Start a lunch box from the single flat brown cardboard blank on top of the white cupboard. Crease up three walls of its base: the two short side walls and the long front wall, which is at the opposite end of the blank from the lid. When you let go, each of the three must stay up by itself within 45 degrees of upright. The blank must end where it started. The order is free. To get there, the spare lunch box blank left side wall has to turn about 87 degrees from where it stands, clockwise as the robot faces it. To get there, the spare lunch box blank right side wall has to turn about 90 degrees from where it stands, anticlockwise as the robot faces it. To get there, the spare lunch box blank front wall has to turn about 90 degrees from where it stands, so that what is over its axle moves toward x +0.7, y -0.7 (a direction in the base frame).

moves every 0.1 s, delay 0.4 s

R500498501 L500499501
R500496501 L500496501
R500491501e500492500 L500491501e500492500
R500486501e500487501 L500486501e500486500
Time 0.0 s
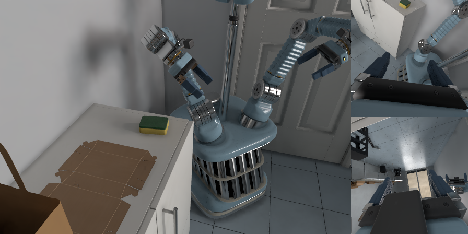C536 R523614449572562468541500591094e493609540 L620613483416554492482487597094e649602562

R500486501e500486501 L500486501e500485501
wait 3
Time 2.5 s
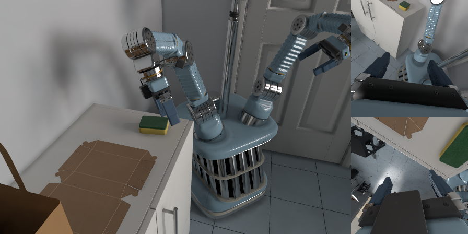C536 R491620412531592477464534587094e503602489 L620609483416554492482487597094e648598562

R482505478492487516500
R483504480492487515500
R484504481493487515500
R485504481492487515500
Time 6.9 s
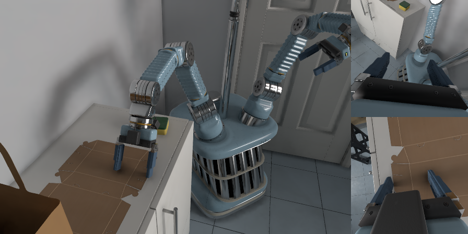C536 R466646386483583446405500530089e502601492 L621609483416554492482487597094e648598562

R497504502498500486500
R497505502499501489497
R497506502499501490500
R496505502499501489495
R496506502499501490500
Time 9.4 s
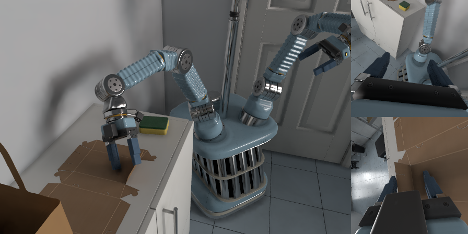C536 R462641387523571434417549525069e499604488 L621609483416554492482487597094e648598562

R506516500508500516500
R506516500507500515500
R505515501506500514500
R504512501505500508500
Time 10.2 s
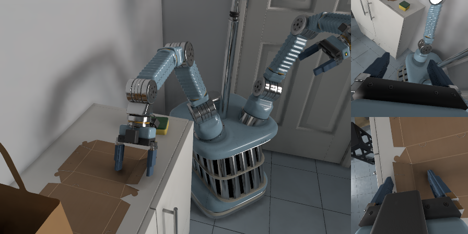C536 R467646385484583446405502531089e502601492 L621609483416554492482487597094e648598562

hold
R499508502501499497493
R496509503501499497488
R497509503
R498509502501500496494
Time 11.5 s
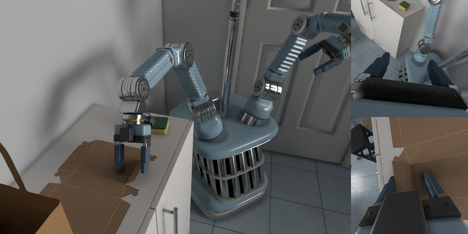C536 R465644386501581442406521528068e501602491 L621609483416554492482487597094e648598562

R493507503499501489500
R494508503499500490495
R494509503499500490500
R494509502500500491496
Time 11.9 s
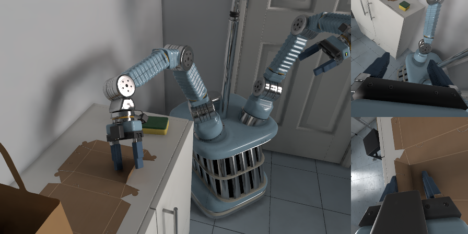C536 R463643387515576437412539527058e500603489 L621609483416554492482487597094e648598562

R496509502501501494500
R498509501
hold
hold
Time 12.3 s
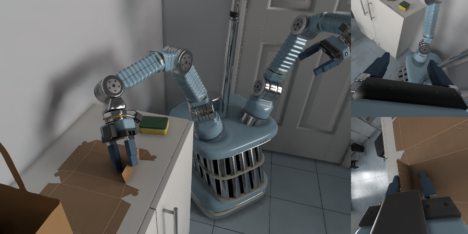C536 R461642388525571434417551524046e498604487 L621609483416554492482487597094e648598562

R501508500503500500500
R504507500503500502509
R506505499504500505500
R507502499504500507516
R508500499505500508500
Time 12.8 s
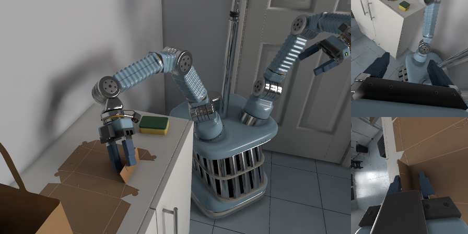C536 R461642388525570433418553524046e498605486 L621609483416554492482487597094e648598562

R506498499505500509515
R508495499505500512500
R506492499504500513517
R506481499502500509500
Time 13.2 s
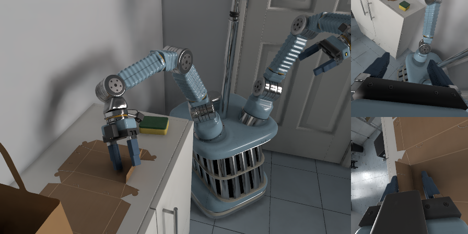C536 R463642387520574436415545526064e500603488 L621609483416554492482487597094e648598562

R503470500501500504500
R501461501
R500459501
R500473501
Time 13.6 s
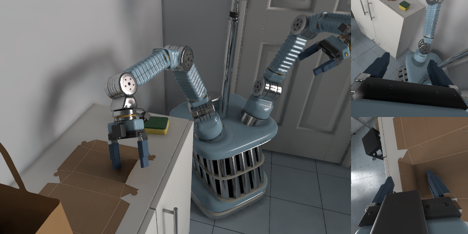C536 R466640386508580441409530528094e501602490 L620609483416554492482487597094e648598562

R500489501
R500500501
hold
R501499501
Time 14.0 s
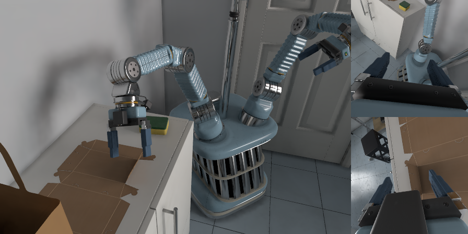C536 R466627386506581441408528529094e502604485 L620609483416554492482487597094e648598562

hold
hold
R499498501
R496499501500500501500
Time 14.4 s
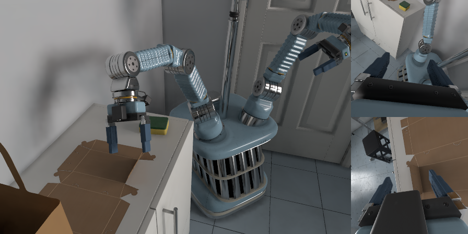C536 R466626386507581441409528529094e502604485 L620609483416554492482487597094e648598562

R489499502500500503500
R481500503500500506500
R472501504501500508500
R465503505502500509500e492508490
R459505508502500509500e487509490
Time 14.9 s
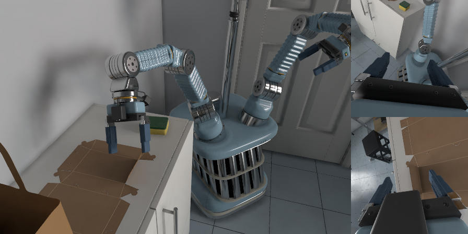C536 R464626386506581441408527529094e502604485 L620609483416554492482487597094e648598562

R453505511502500509500e484511492
R451506514503500510500e483511492
R451505517503500509500e482511494
R454505519503500508500e483511497
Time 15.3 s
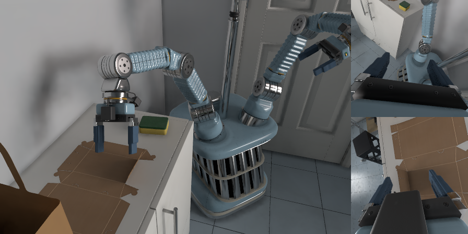C536 R452628388497582443406516529094e499607482 L620609483416554492482487597094e648598562

R459503519502501507500e484510499
R467503516502501506500e487508500
R476501513501501504500e490506501
R486500508
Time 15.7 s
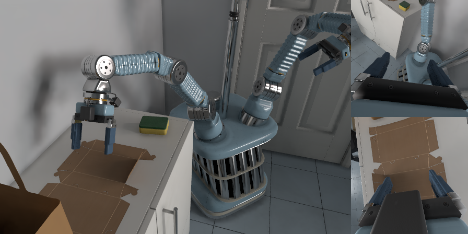C536 R434631394488584447404504529094e492611479 L620609483416554492482487597094e648598562

R494499505
R499498502500500501500
hold
hold
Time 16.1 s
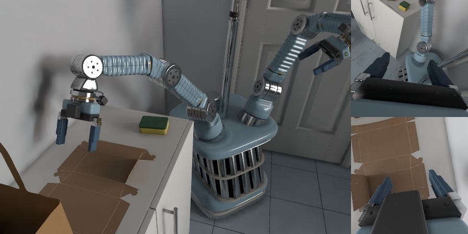C536 R423632399483584448405499530094e488613479 L620609483416554492482487597094e649598562

R499514501500500499500
R498528501500499498500
R499533501
R500526502
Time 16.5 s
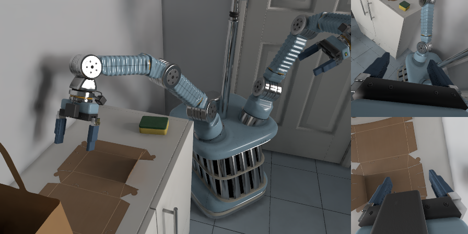C536 R423632399482584449405498530094e488613480 L620609483416554492482487597094e648598562

R501518502
R500512501
R500508501
R500508501
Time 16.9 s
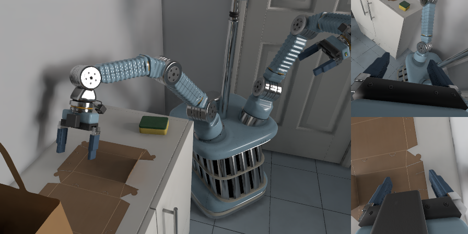C536 R422643399484584448404499529094e489611483 L620609483416554492482487597094e648598562

hold
R500508501501500500500
hold
hold
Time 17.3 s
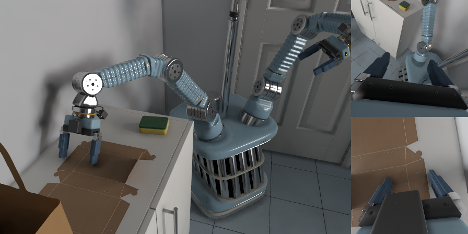C536 R423646399484583447404500529094e490610484 L620609483416554492482487597094e648598562

R501508500502500500497
R502508500502500501494
R502508500
R501508500503500501494
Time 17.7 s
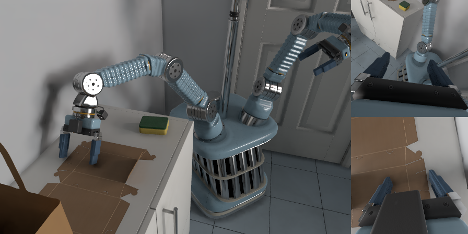C536 R423646399484583446404500529093e490610484 L621609483416554492482487597094e648598562

R501506500504500505500
R501504500505499509500
R500505500504499508500
R500506500503499504510
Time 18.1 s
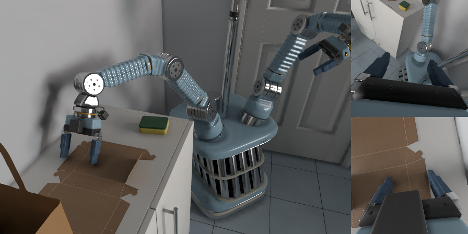C536 R423646399483583446405500530089e490609485 L620609483416554492482487597094e648598562

hold
R500508500502499500500
R501510499501499497500
R501512499500499494500
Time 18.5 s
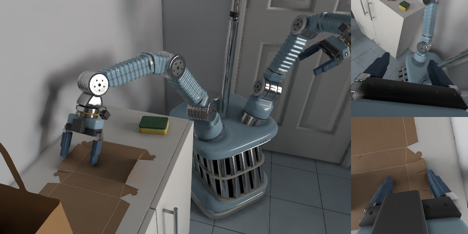C536 R423645399477583448405492530088e492608486 L621609483416554492482487597094e648598562

R502512499501499495500
R503511499502499498495
hold
R502509499
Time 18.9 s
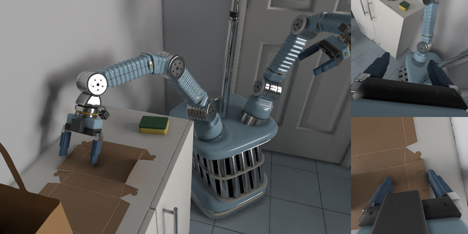C536 R423646400481583447405497530092e491609485 L620609483416554492482487597094e648598562

hold
R502509499503499501496
R502509499503499502500
R502508499503499504500
R503506499505499509500
R503504499506500512490
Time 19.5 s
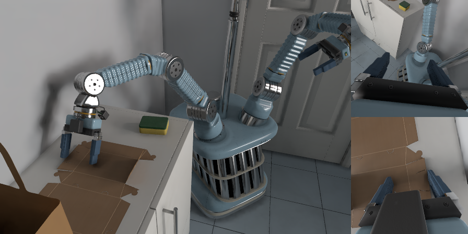C536 R423646400483583446405500530088e491609485 L620609483416554492482487597094e648598562

R503505499506500511500
R503506498505499508496
R504506498504499508500
R504505498504499509495
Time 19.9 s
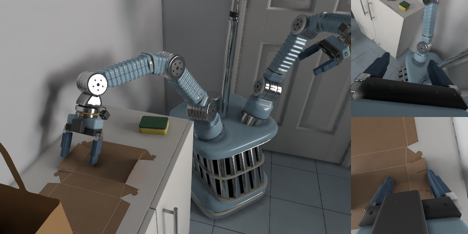C536 R423645399475582449405490530085e493607486 L621609483416554492482487597094e648598562

R504506498504499508500
R503507498504499505500
R503508499504499505500
R503507499504499506495
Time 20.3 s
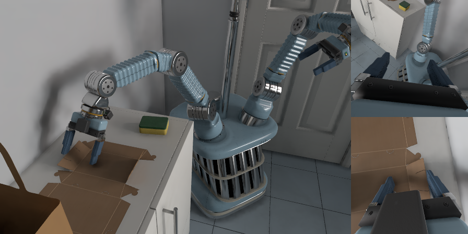C536 R424644399466581452407478530082e495605488 L621609483416554492482487597094e648598562

R503507499504499506500
R502508499504499504500
R502508499504499504500
R502508499504499505495
